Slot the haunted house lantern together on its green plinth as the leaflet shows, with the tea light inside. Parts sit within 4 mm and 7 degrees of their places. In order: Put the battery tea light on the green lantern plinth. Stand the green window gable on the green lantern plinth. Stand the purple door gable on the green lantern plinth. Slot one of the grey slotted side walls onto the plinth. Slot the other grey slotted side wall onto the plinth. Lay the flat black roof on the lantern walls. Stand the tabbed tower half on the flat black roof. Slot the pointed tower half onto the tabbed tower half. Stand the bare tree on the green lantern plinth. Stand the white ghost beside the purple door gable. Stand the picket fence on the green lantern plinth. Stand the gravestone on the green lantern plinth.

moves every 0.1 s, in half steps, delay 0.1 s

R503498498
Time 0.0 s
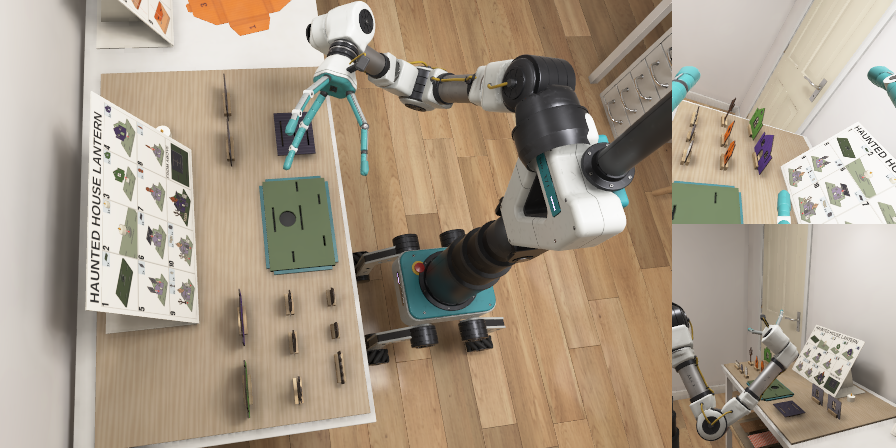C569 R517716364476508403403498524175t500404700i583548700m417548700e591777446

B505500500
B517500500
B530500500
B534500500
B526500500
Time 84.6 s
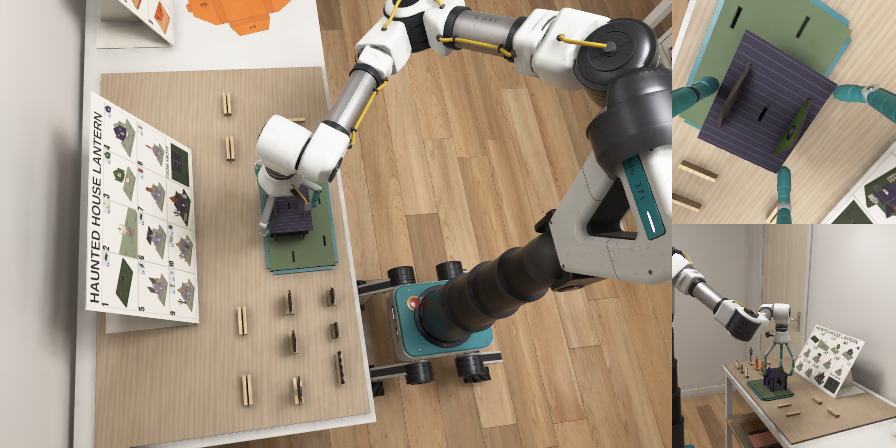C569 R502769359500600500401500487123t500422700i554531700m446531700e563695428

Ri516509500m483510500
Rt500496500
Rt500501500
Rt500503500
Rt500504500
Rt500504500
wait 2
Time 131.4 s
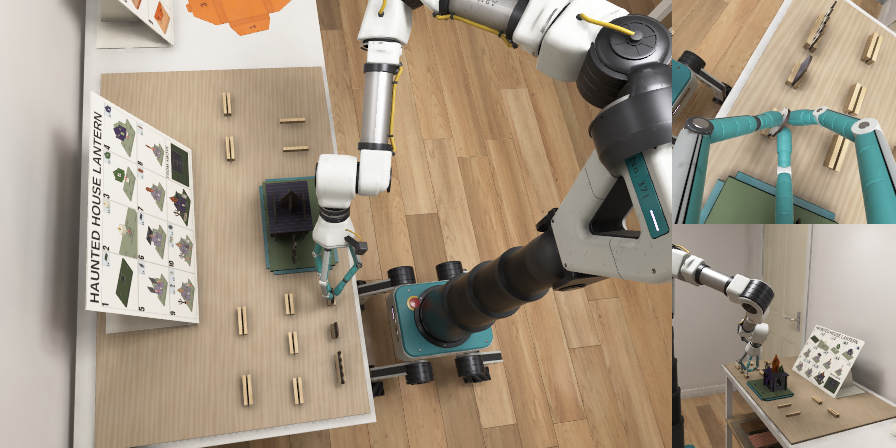C569 R533779314507582443401500488007t500492700i508505700m490506700e552672430

Rt500507497i494495496m508495497
Rt500512495i488492493m514492494
Rt500515494i485489492m516491493
Ri488489494m511491495
hold
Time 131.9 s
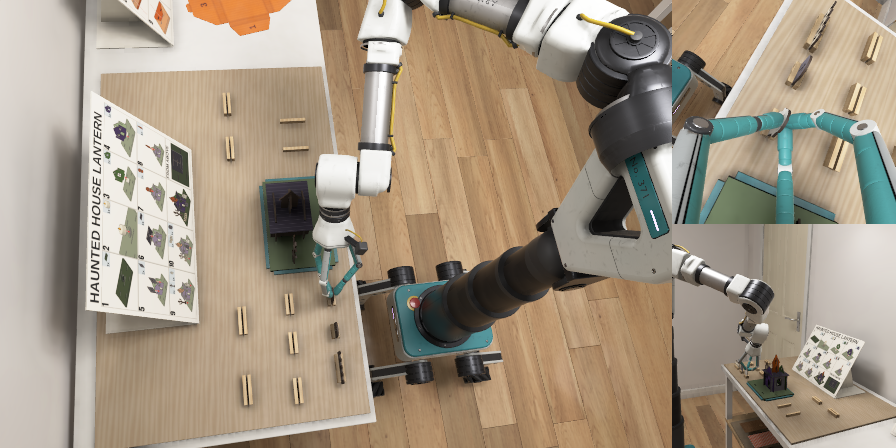C569 R533779314507582443401500488000t500494698i504504698m495505697e552672430

Rt500513495i489488494
Rm510490495
R503494498
R503474498e498478507
R501450502
R494424522i490487494m509490495
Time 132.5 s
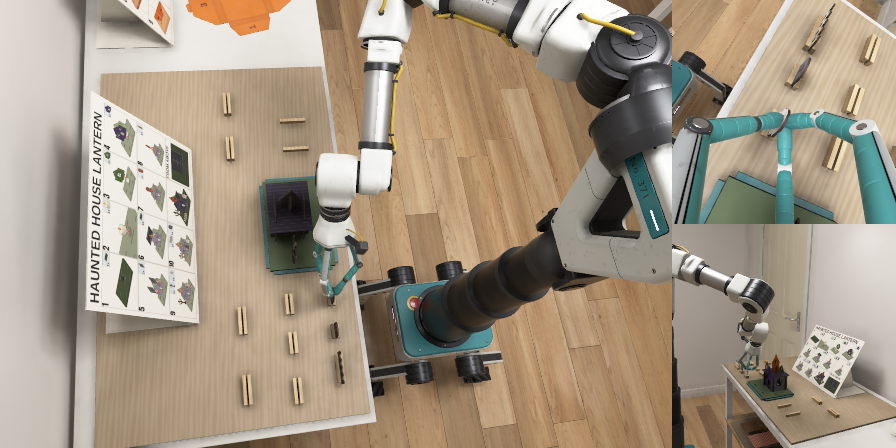C569 R533777314507582443401500488000t500493699i504504698m495504697e552671430

R487412549
R476410582
R471418609
R465426625i491487495m508490496
R463430632
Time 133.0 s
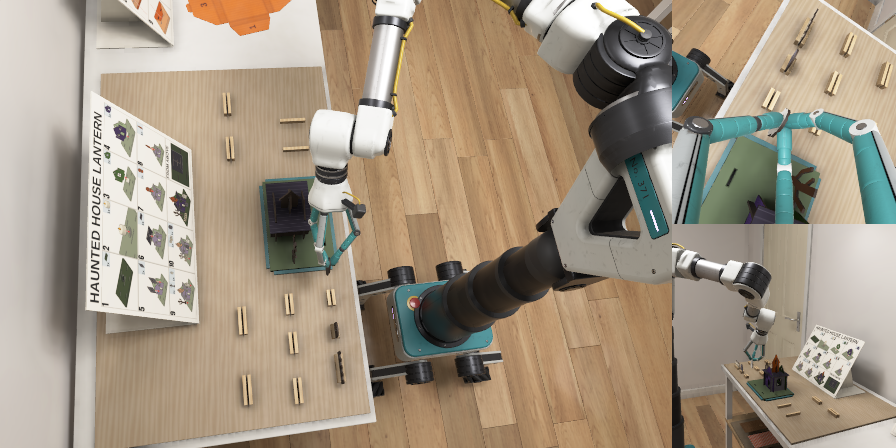C569 R528760329507582443401500488000t500493699i504504698m495504697e559657441

R463430632e582456564
R462428630e576462553
R462428630
R462434630
R463454629i492487495m507490496
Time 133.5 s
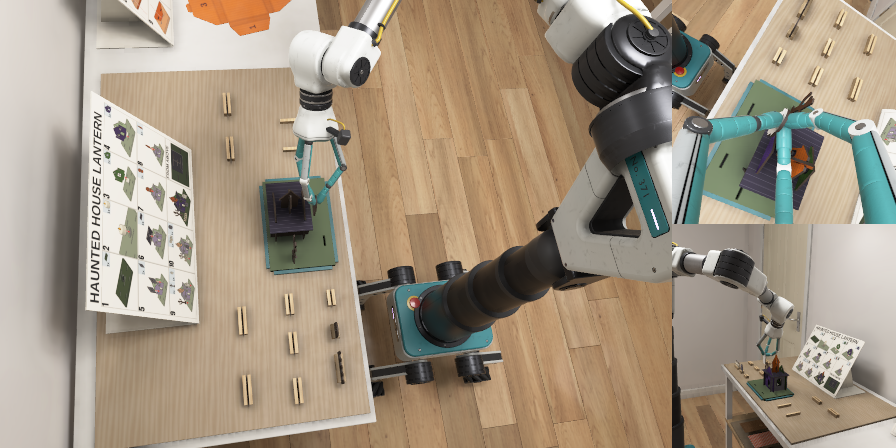C569 R519745358507582443401499488000t500493699i504503698m494503698e576648454

R464484623
R471540596
R481592566e476520488
R490622534i493486495m506490496e460524480
R496622518
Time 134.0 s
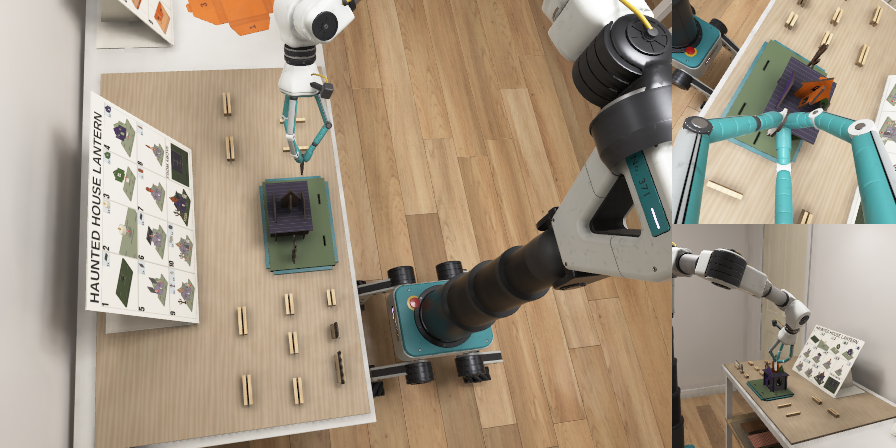C569 R513751380508581442401500487000t500492699i504503698m494503698e582648457

R500606507
R502590503
R503568500
R502550499
R502528499
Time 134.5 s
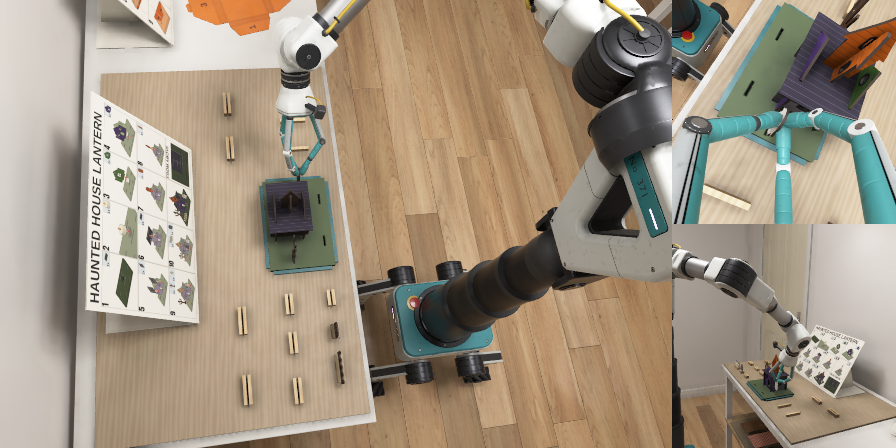C569 R512771382508581443401500487000t500492699i504503698m494503698e574655453

Rt500515494i494487495m505489496
hold
R503498498
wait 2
R502498496500496500500
R499500496498492501500
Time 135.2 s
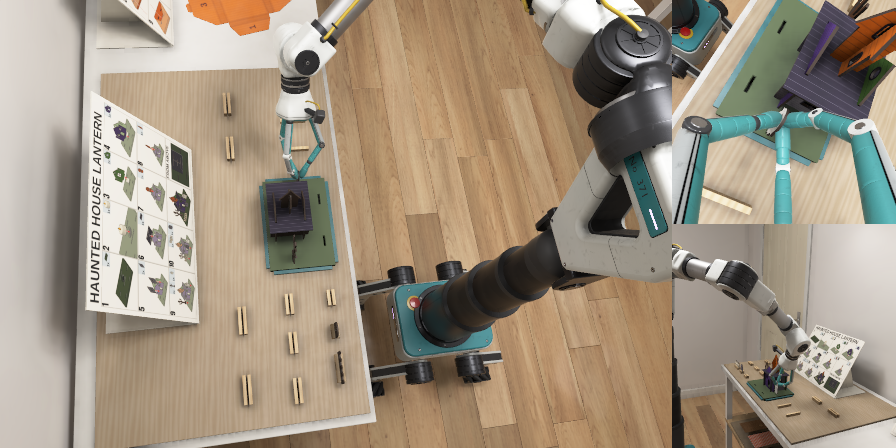C569 R512774382507582443401500488000t500492699i504502698m494502698e573657452

R499504496
R500506497
R503508498
R503508498
R503510498
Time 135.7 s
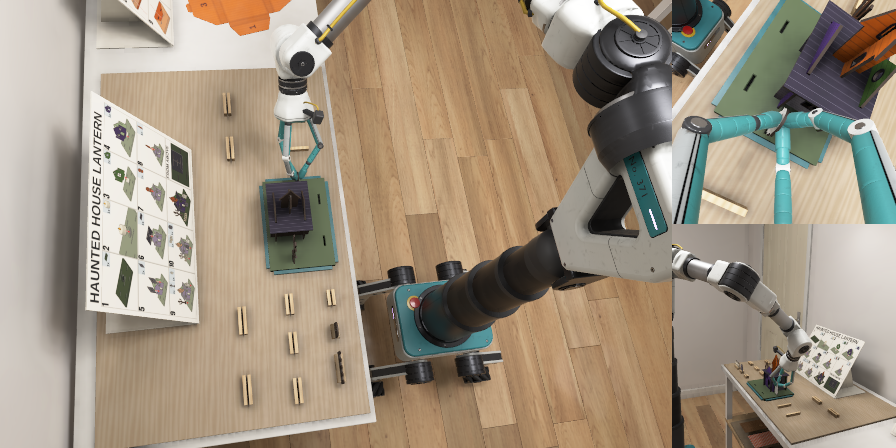C569 R512776381509581442401500484000t500492699i504502698m494502698e571658451

R503512498
R503510498
hold
hold
R502498499
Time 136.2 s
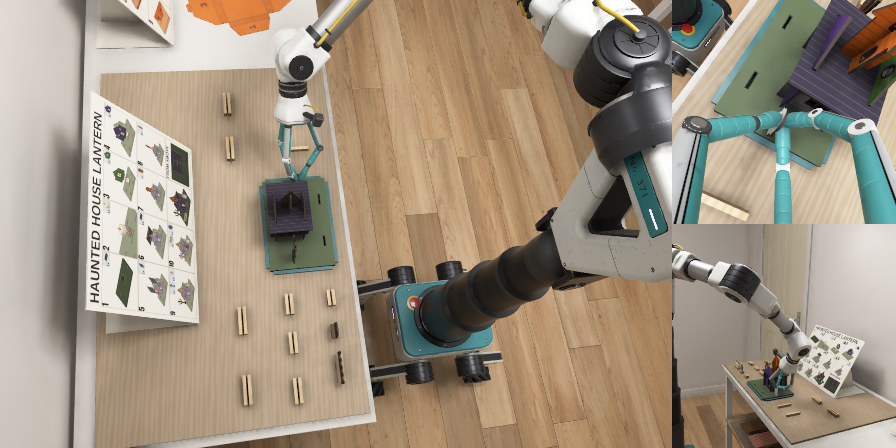C569 R512778381509581442401500484000t500492699i504502698m494502697e570659450

hold
hold
Rt500510497i496493498m503494499
R503496498t500502500i499499500m500499500
Rt500499500i501500500m499500500
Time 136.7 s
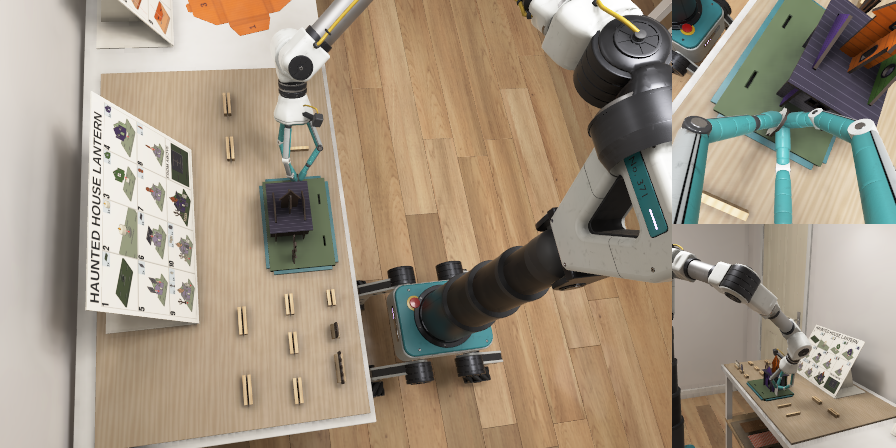C569 R512778381509581442401500484001t500491699i504503698m494502698e570659450

Rt500499500i501500500m498500500
Rt500498499i502501499m498501499
Ri503501500m498501500
Rt500498500i503501500m497501500
Rm499501500
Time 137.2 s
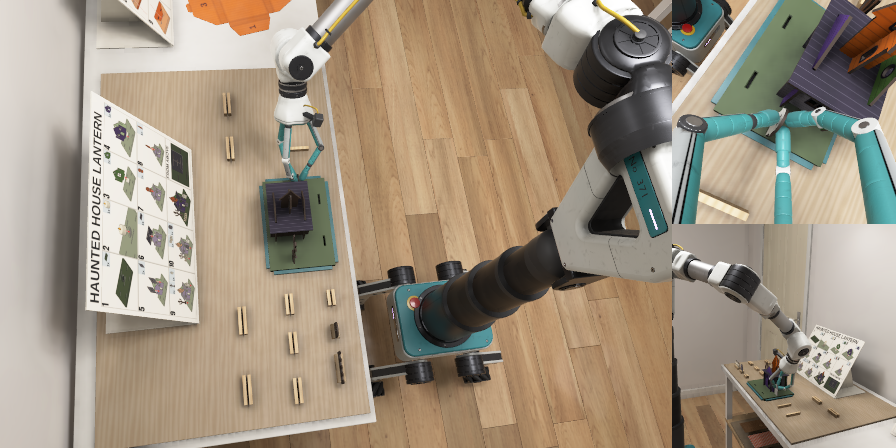C569 R512778381509581442401500484007t500488699i507504698m491504698e570659450

R500494500t500497501i505503501m497502501
R501480512t500492500i510506501m492506501
R499458523t500486500i514508501m487508501e514478512
R499424523503500500500t500486500i513508500m487508501
R504398509507500502500
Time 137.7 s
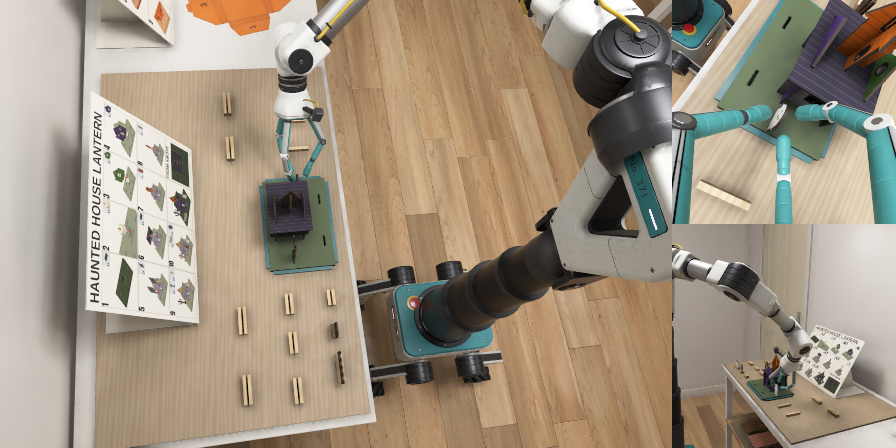C569 R511774384509581442401499484034t500476699i520511699m480511699e572658451

R523390478510500503500i504502500
R549400444514500505500m499501500
R573436414516502505500
R587472392518502507500
R586502374518502507500
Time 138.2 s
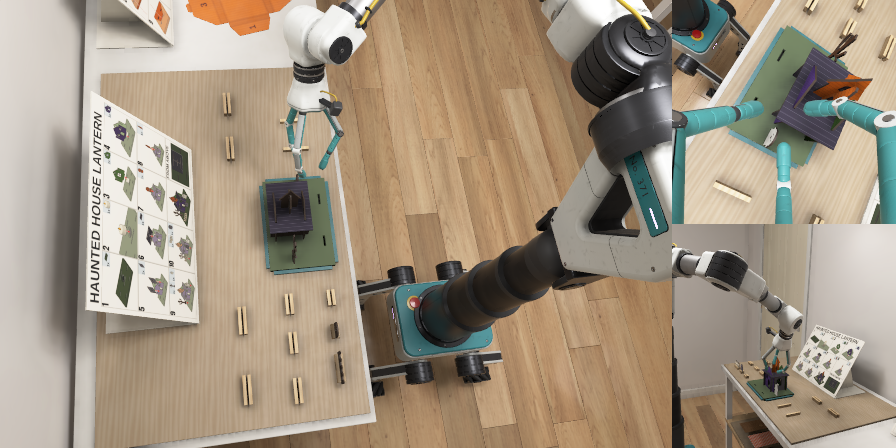C569 R519756376506587450401498485046t500470700i525515699m475515699e582650457

R577514361518502507500e455514476
R561518353519504509500e422518455
R547520348519504509500
R535520345520504510500
R525522345522504509500
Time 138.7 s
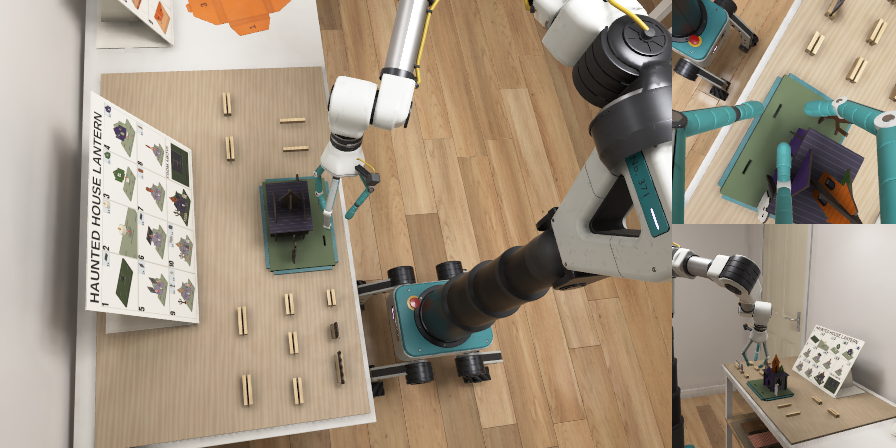C569 R533760348500593464401495486046t500470700i525515699m475515699e570653451

R518520343522504509500e374550369
R514522343522504509500e380548350
R513522342520504510500e391542335
R514522343520504510500
R515524348519502509500
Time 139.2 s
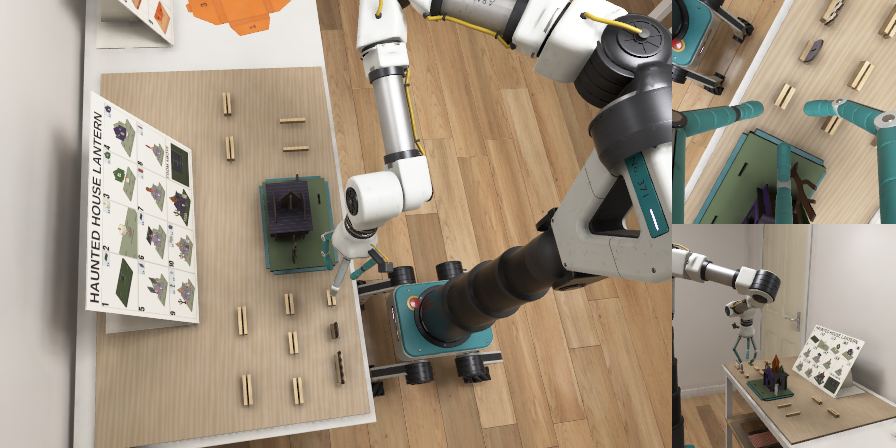C569 R535766316494598479401491487046t500470700i525515699m475515699e543663420

R514524351516502508500e447538323
R512524362513502508500e465532334
R512524375512502506500e480526351
R509522394509502506500e492522377
R509522414
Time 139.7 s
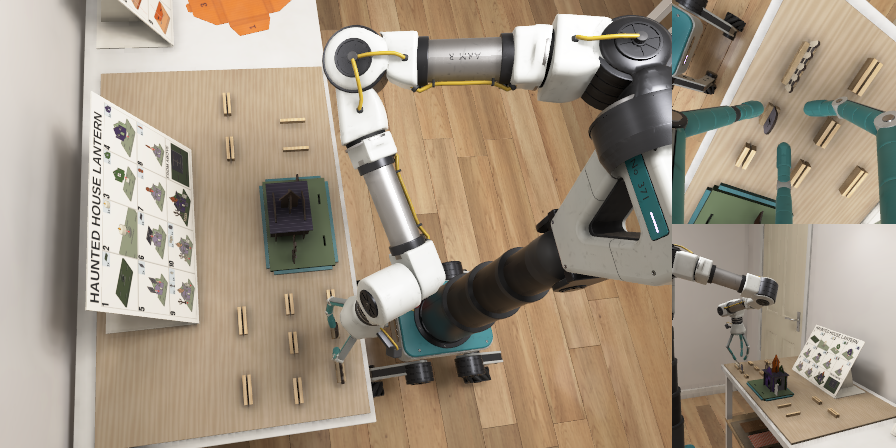C569 R537772287488599491402487487046t500470700i525515699m475515699e532671382

R508522440502500503500
R504522462501500502500
R503516480
hold
hold
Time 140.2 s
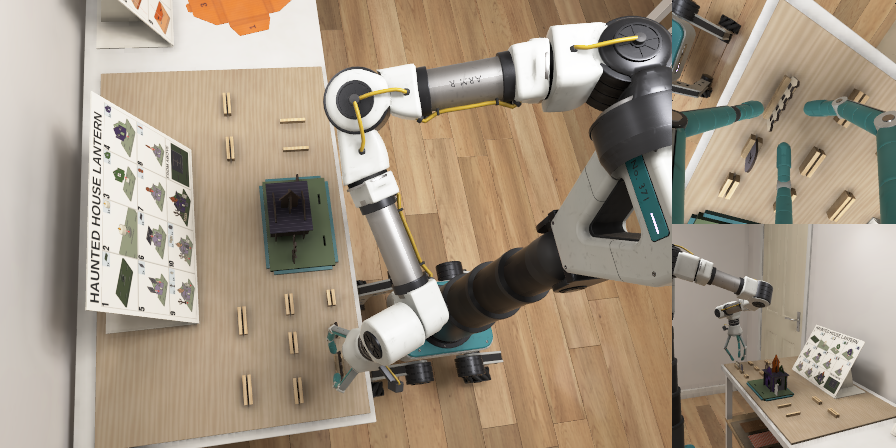C569 R538776277487599493402486487046t500470700i525515699m475515699e532675367

hold
R503516500t500503500i498499500m502499500
R501534502t500505500i496498500m504498500
R501544502t500505500i496498500
R500536500t500505500i496498500m504498500
R503522498t500505500i496498500m504498500
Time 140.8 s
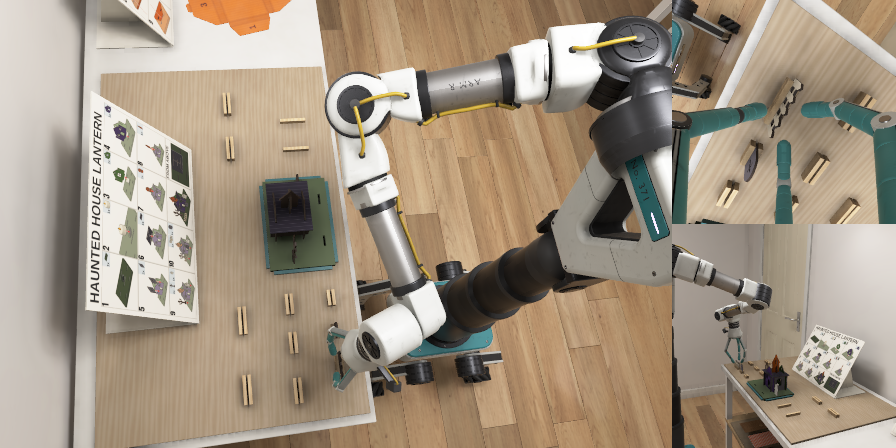C569 R538781277487599493402486487038t500475700i522513699m478513699e533678367

Rt500505500i496498500m504498500
Rt500505500i496498500m504498500
Rt500505500i496498500m504498500
Rt500505500i496498500m504498500
Rt500505500i496498500m504498500
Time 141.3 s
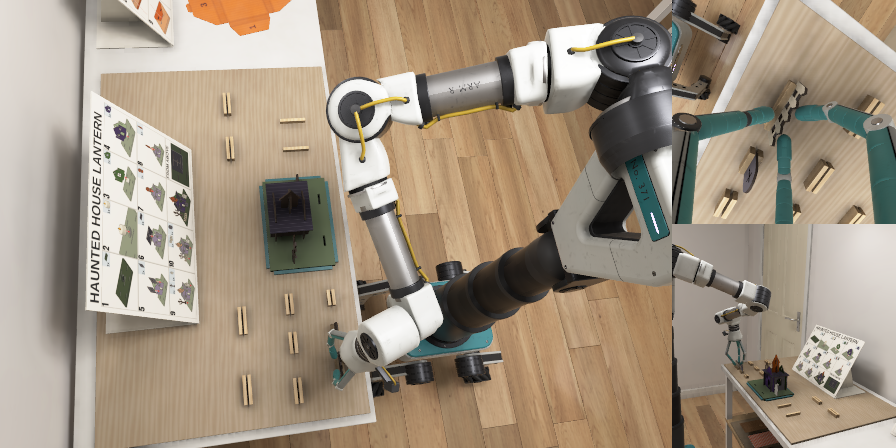C569 R538784277487599493402486487024t500483700i516510699m484510699e534680367

Rt500505500i496498500m504498500
Rt500505500i497497500m504497500
Rt500505500i497497500m504497500
Rt500505500i496498500m504497500
Rt500501500i496498500m504498500
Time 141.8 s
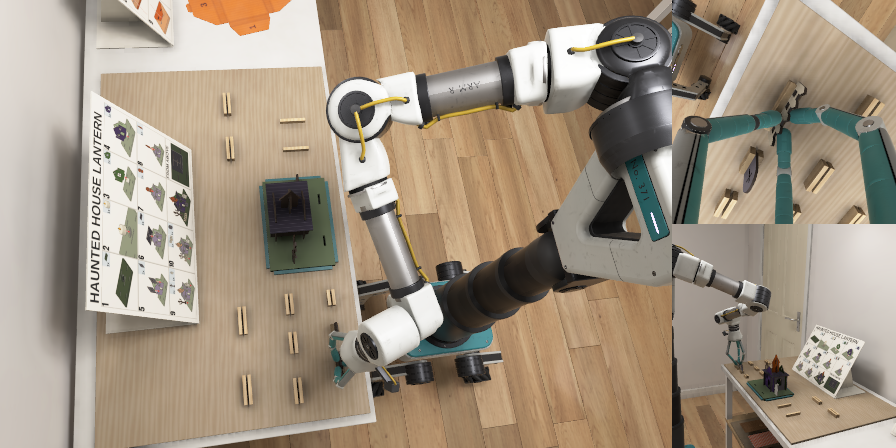C569 R538784277487599493402486487009t500491700i511506699m490506699e534680367

Ri496498500m504497500
Ri496497500m499500500
Ri496497500
Ri496496500
Rt500506498i495496497m508495497
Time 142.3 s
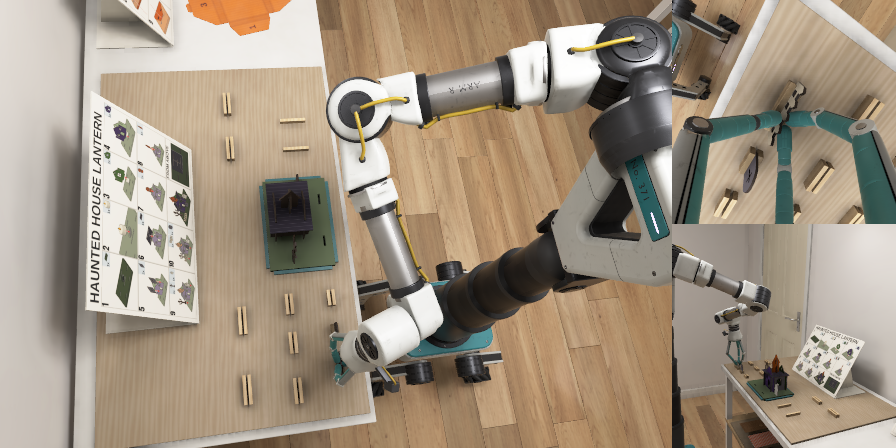C569 R538784277487599493402486487005t500491700i506505700m492505700e534680367

Rt500511496i489492494m515491495
Rt500515494i484489491m519489492
hold
R502498499
Rt500514495
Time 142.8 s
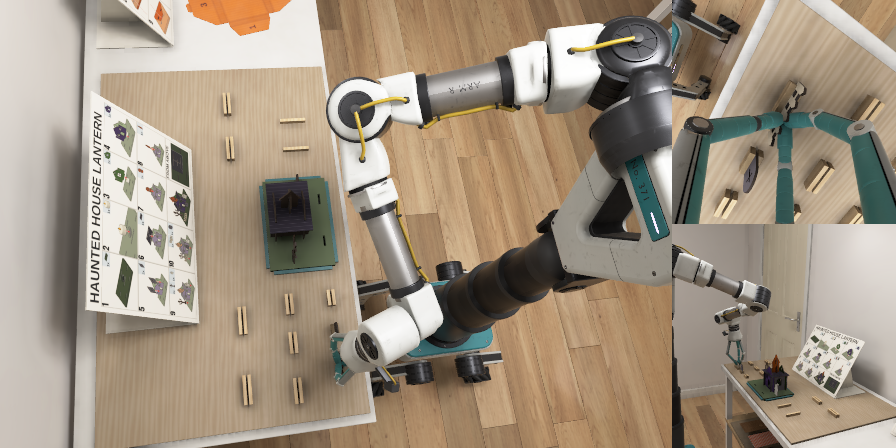C569 R538784277487599493402486487000t500493699i504504699m496504699e534680367

R502494499
R502474499e493480500
R502446499e486464505
R498410501e481444511
R499388513502500499500e479432525
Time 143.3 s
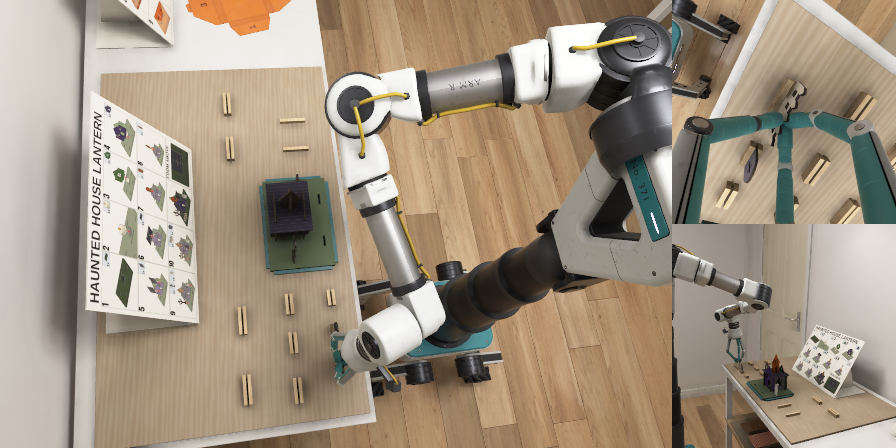C569 R538779277487599493402486487000t500493699i504504699m496504699e533678367

R493398555500500497500e483434567
R490428602502500496500e492444610
R484466641502500496500e506462642
R482492655502500496500e519470655
R483510659501500494500e534480654
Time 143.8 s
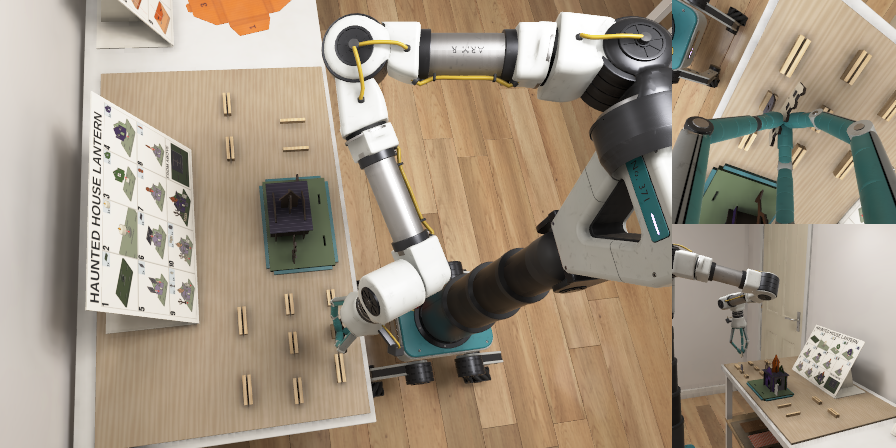C569 R536763294489599493402488487000t500493699i504504699m496504699e530665383

R482520657e546484650
R482526655502500496500
R483530652502500496500
R484534641504500495500
R486536627e562492601
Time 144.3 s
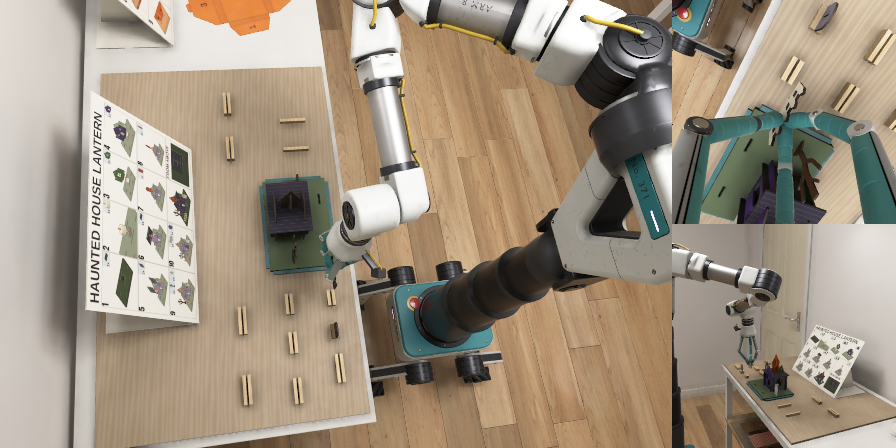C569 R531768328492599493401491487000t500493699i504504699m496504699e540662415

R489540603e552494578
R492542583502500499500e544498560
R495542554
R500538530
R501526512
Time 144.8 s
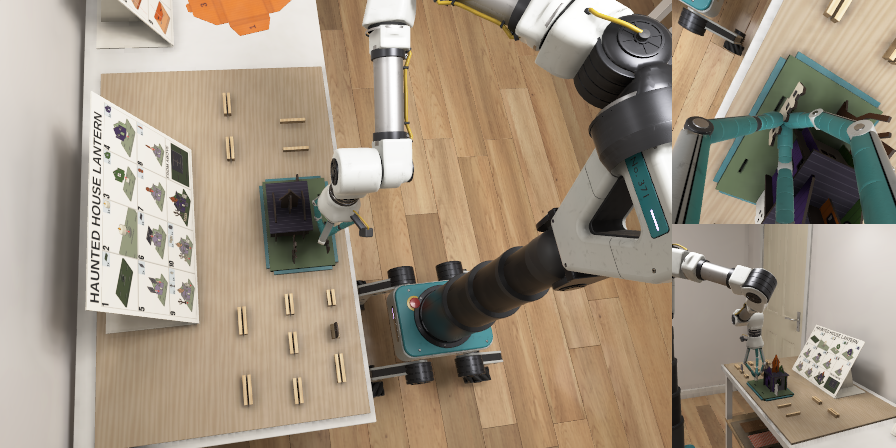C569 R529777348494600494401493487000t500493699i504504699m496504699e550662431

R501512502
hold
hold
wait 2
R503498498500502497500
R503500498502504496500
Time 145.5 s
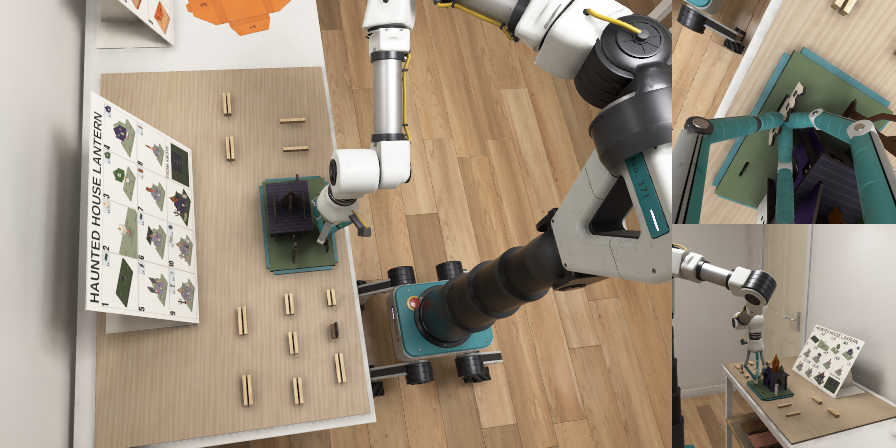C569 R529779348494600494401493487000t500493699i504504699m496504699e551664431

R500504497
R500508497
R502510499
R502510499
R502510499
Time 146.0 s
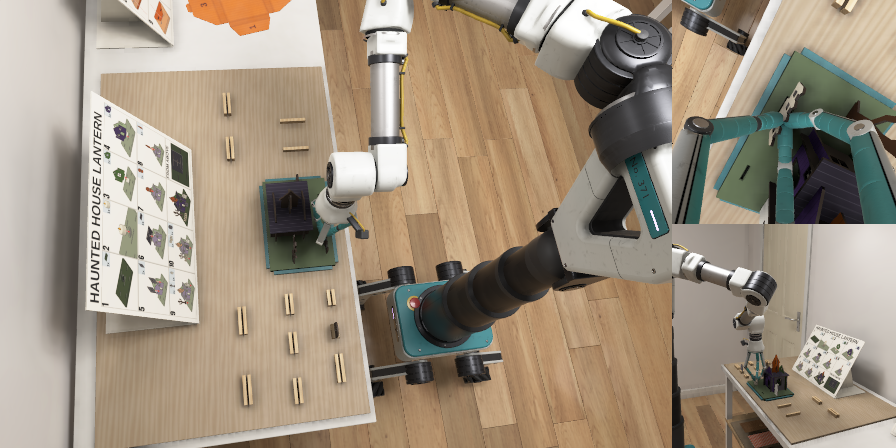C569 R529781348495600495401495489000t500493699i504504699m496504699e550664430

R502510499
R502510499
hold
hold
hold
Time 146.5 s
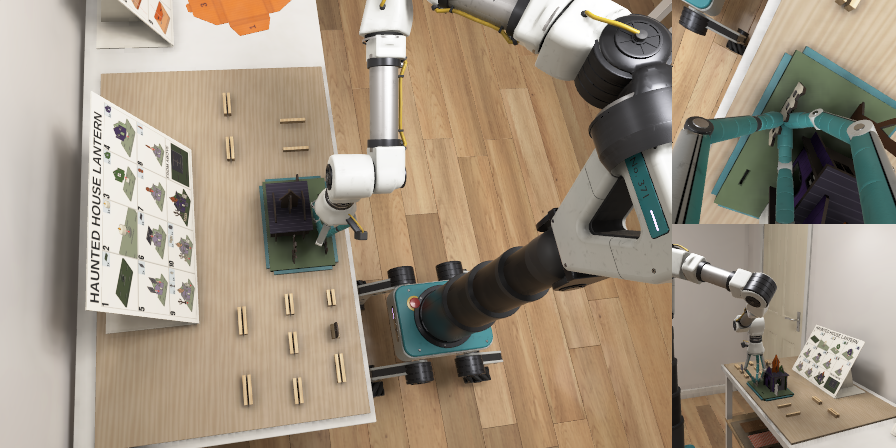C569 R529783349495600495401495489000t500493699i504504699m496504699e550666429

Rt500512496i487491494m513491494
R502496499t500505499i494496498m506496498
Rt500499500i501500500m499500500
Ri501501500m499501500
Rt500499499i501501499m499501499
Rt500498500i502501500m498501500
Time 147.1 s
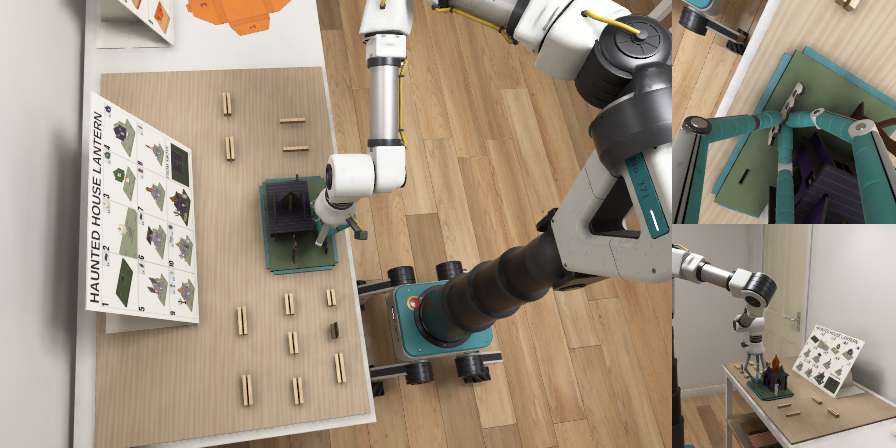C569 R529783349495600495401495489004t500491699i506505700m494505699e550666429

Rt500496500i504502500m496502500
Rt500495500i506502500m495502500
Rt500497500m496501500
R502494499t500498500i504501500m496501500
R504474505t500493500i507504500m493503500
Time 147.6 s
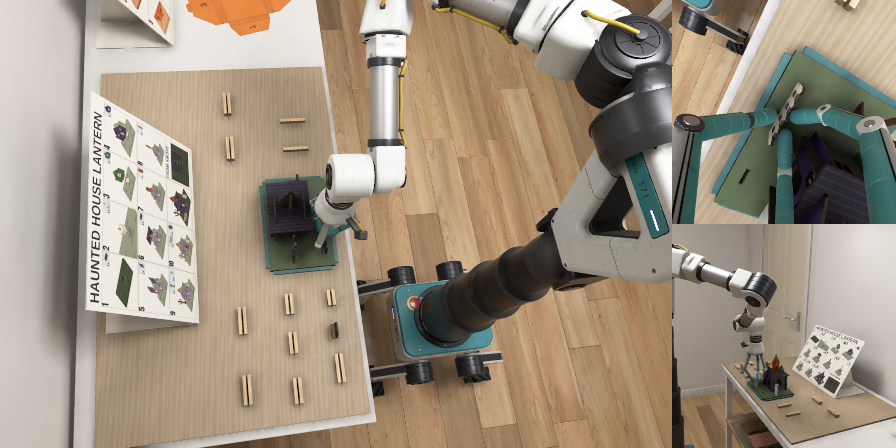C569 R529783349495600495401495489015t500486699i512507699m489507699e550666429

R508454504t500488500i511506500m489506500
R517442480496500498500t500487500i512507500m488507500e502468513
R524446445490500497500
R523460399481498494500
R517474368472498493500
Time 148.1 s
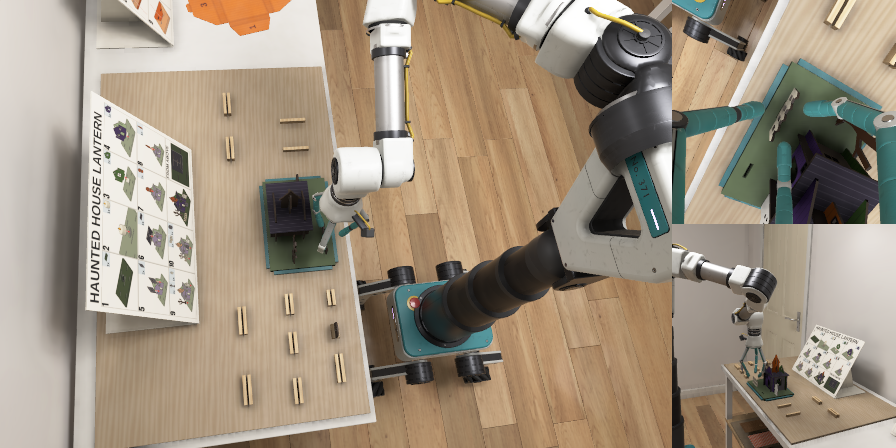C569 R531774344496600492401495489046t500471699i525515699m475515699e550662431

R513484352464498492500e472522456
R511486350460498490500
R512490357461498491500
R511494370467498492500
R509498387474498495500e482532456
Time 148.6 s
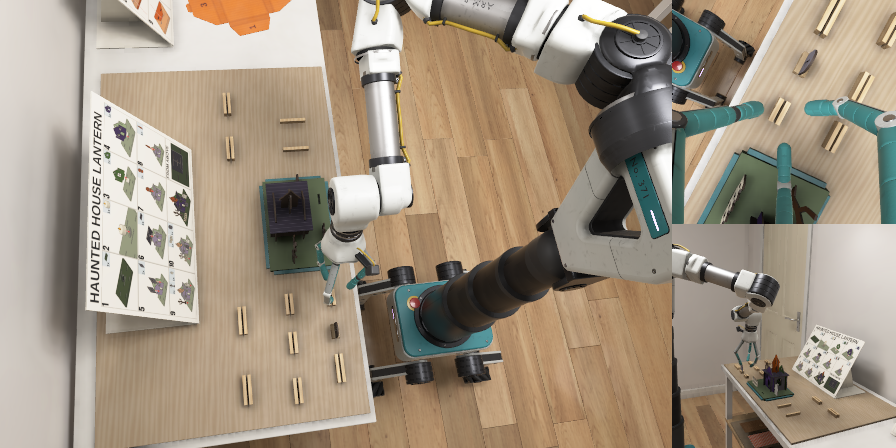C569 R534771312503594467401499488047t500470699i526515699m474515699e544667421

R507502405480498497500
R506512434489500498500
R506516458492500499500
R505512479
hold
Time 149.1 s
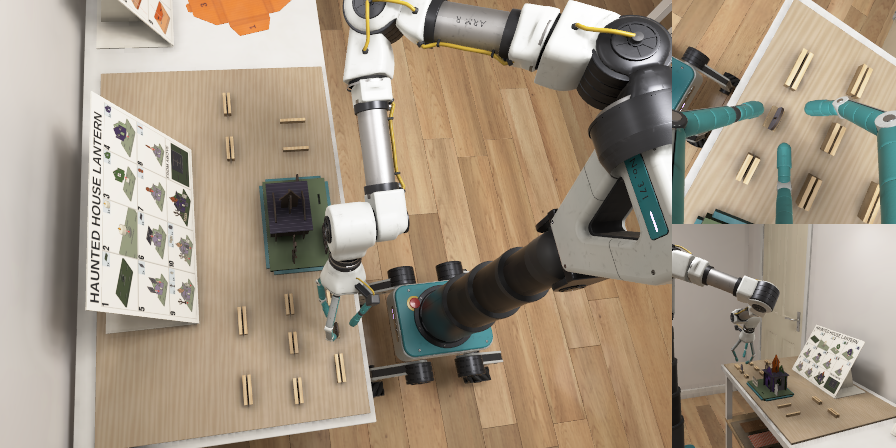C569 R535773295506590457401500487047t500470699i526515699m474515699e541673411

hold
hold
R500518500501500502500t500503500i497498500m502499500
R500536500t500504500i496498500m503498500
R500544500t500504500i496498500
R502536499t500504500i496498500m503498500
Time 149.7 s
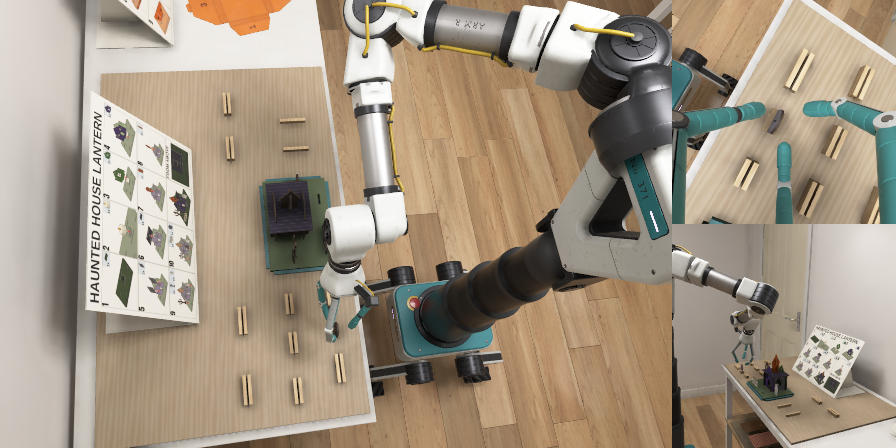C569 R535776295506590457401500487042t500473699i524514699m476514699e541676410

R502522499t500504500i496497500m503498500
Rt500504500i496497500
Rt500504500i496498500m503498500
Rt500504500i496498500m503498501
Rt500504500i496498500m503498501
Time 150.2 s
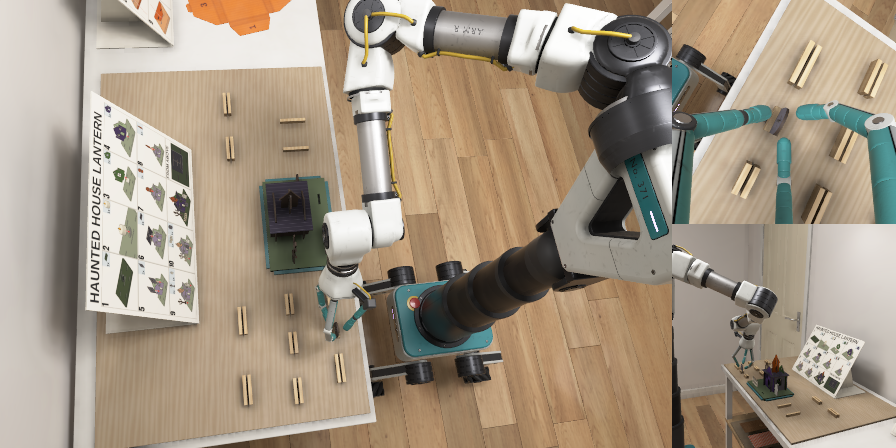C569 R535781295506590457401500487030t500479699i518510699m480511699e542679410

Rt500504500i496498500m503498500
Rt500504500i496498500m505497500
Rt500504500i496498500
Rt500504500i496498500m504498500
Rt500504500i496498500m505498500
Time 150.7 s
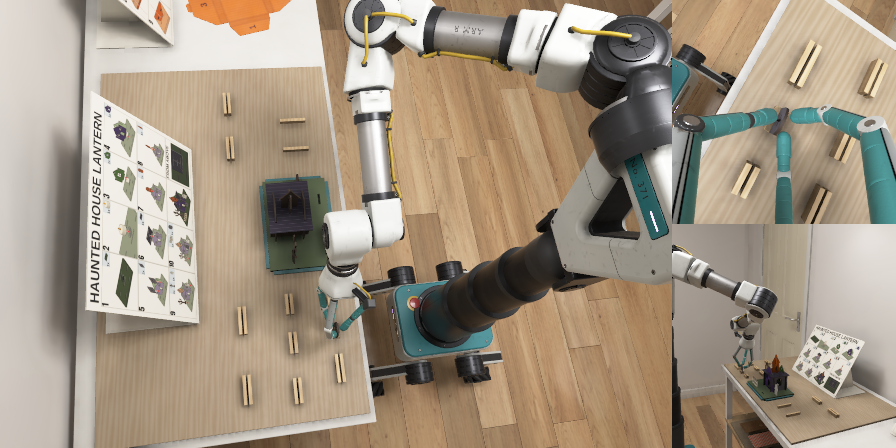C569 R535781295505590457401500487016t500486699i511507699m486508700e542679410

Rt500504500i496497500m504498500
Rt500504500i496497500m504497500
Rt500504500i496497500m504497500
Rt500499500i501500500m504497500
Rm505497500
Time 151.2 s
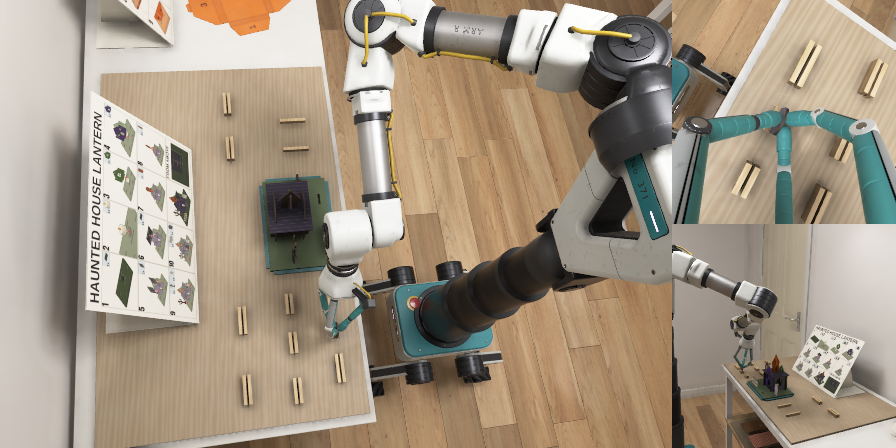C569 R535781295505590457401500487004t500491700i506504700m492505700e542679410

Rt500502499i498498499m501499499
Rt500508498i491494497m507496497
Rt500513496i485491494m512492494
Rt500515494i483489492m517489491
Rm516490492
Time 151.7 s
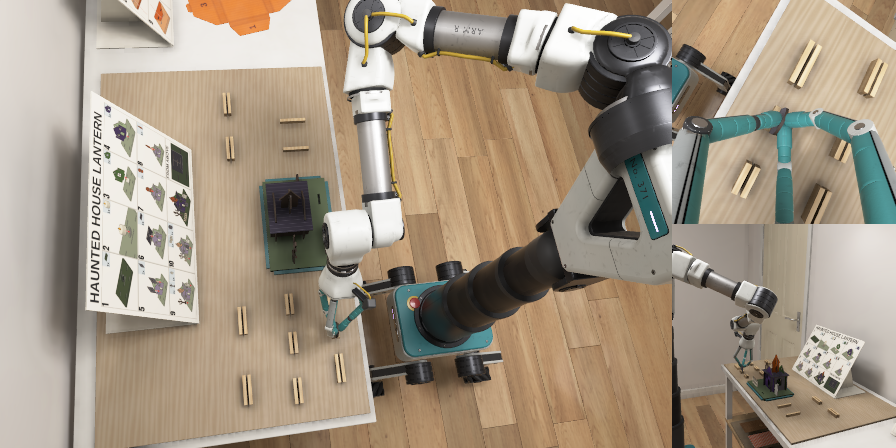C569 R535781295505590457401500487000t500492699i504503699m495503699e542679410

Ri484490492
R503494498
R503476498
R501454502e494466512
R498436524
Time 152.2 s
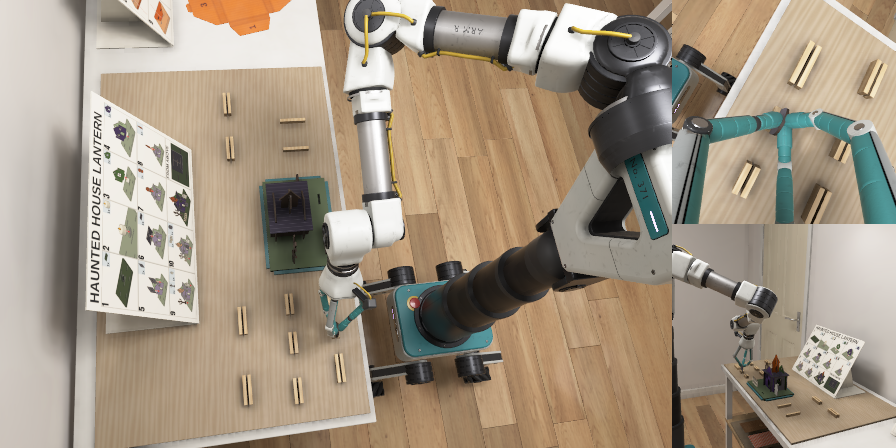C569 R535780295505590457401500487000t500493699i504503699m496503699e542679410

R495430554
R492438590
R489448620
R486458637e562434611
R486464642e570436605
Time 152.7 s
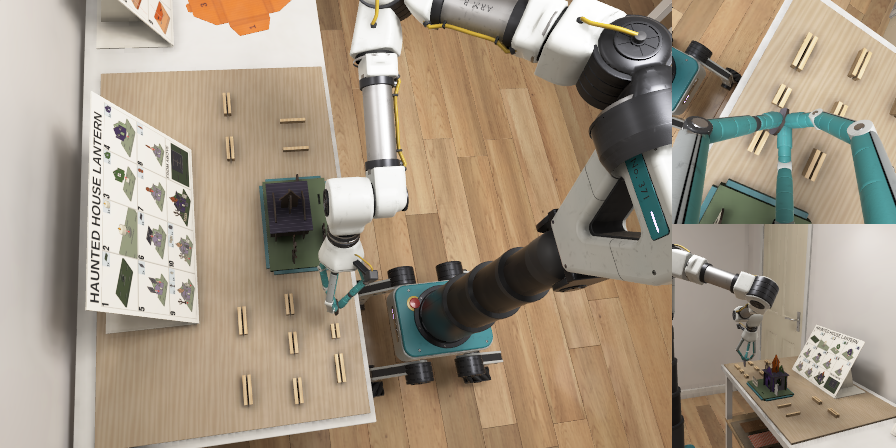C569 R533767308505590456401499487000t500493699i504503699m496503699e546668423

R486466642e577440597
R486470642502500499500e586450593
R487476644e590456585
R484482643e591462577
R484494641e587472565
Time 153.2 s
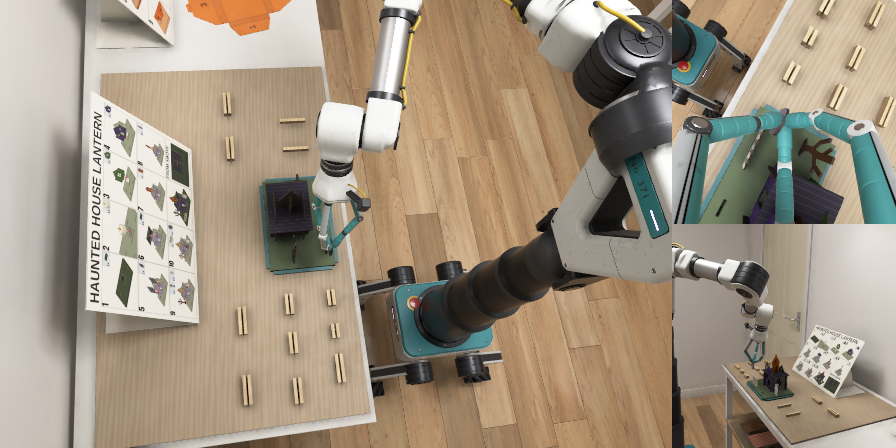C569 R530761339505590456401500487000t500493699i504503699m496503699e563656445

R485508635e578482552
R489530620
R491548599
R494562569
R496566542
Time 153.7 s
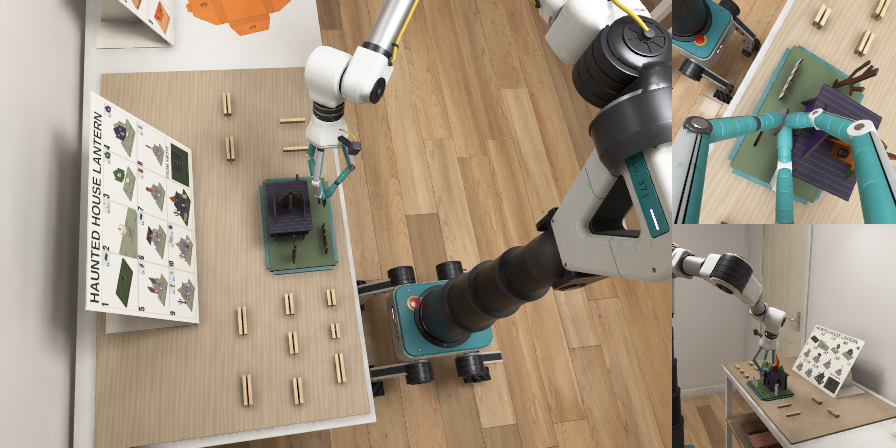C569 R526764367505590456401500487000t500493699i504503699m496503699e578652455

R500558520
R502544509
R501526502
hold
hold
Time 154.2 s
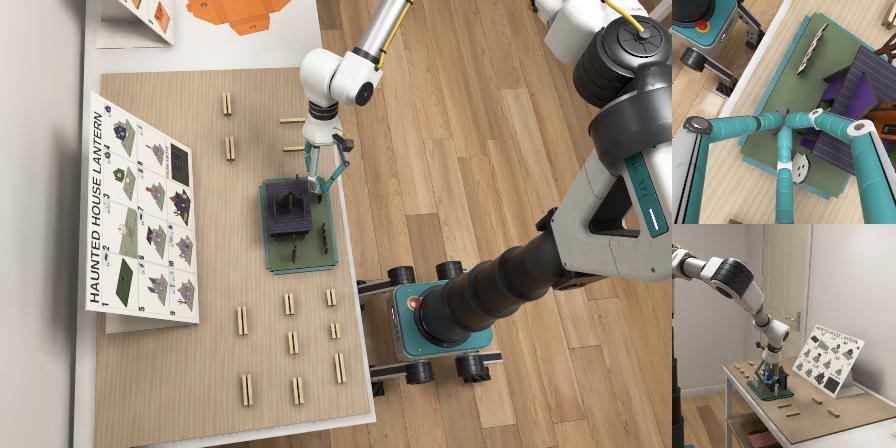C569 R525776373506590457401500487000t500493699i504503699m496503699e577656454

hold
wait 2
R505500496498500501500
R505504496
R505506496
R503508498
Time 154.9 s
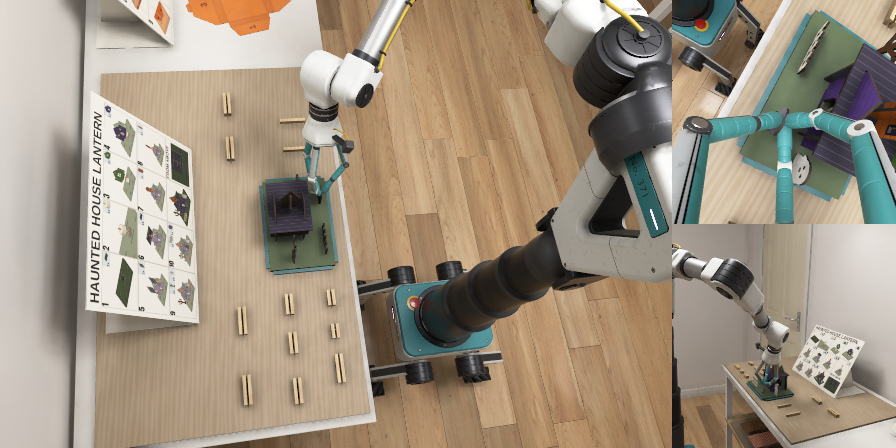C569 R526776373505590456401500487000t500493699i504503699m496503699e577656454

R503510498
R503510498
R502512499
R502510499
R502508499
